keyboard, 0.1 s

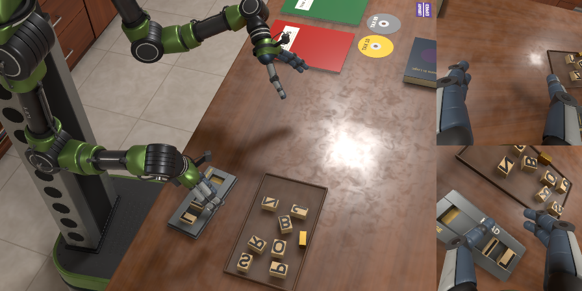R -120 1276 905, 57 80 -16, 22 -34 -92, 48, tips 0 -33 145, 12 32 146, -12 32 146. L 116 1194 1254, 60 68 -42, -47 -13 -87, 126, tips 0 75 145, 12 -74 147, -12 -74 147. Base. Camera 1359, -7 76 65, 100 9 0

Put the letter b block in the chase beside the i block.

R> d11 r3 s4 k7 q7 l2
